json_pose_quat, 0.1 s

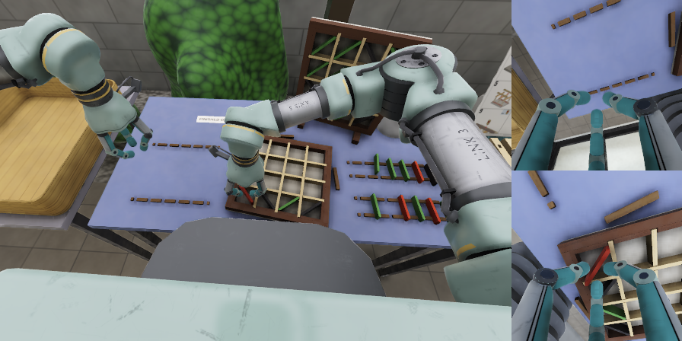R 377 52 58, -1 2 -100, 58 -81 -2, 23, tips 0 -20 147, 17 10 146, -17 10 147. L 414 328 176, 0 0 -100, 21 -98 0, 21, tips 0 18 147, 17 -9 147, -16 -9 147. Base. Camera 96 7 599, 54 4 -84, 7 -100 0
{"right": {"position": [0.377, 0.052, 0.058], "rotation": [0.011, -0.953, -0.304, 0.003], "gripper": 0.023, "thumb": [0.000, -0.020, 0.147], "index": [0.017, 0.010, 0.146], "middle": [-0.017, 0.010, 0.147]}, "left": {"position": [0.414, 0.328, 0.176], "rotation": [0.002, 0.994, 0.105, -0.002], "gripper": 0.021, "thumb": [0.000, 0.018, 0.147], "index": [0.017, -0.009, 0.147], "middle": [-0.016, -0.009, 0.147]}, "base": [0.000, 0.000, 0.000]}

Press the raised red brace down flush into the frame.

{"right": {"position": [0.372, 0.061, 0.057], "rotation": [0.007, -0.950, -0.312, 0.005], "gripper": 0.024, "index": [0.017, 0.010, 0.147]}, "left": {"position": [0.414, 0.328, 0.175], "index": [0.016, -0.009, 0.147]}}
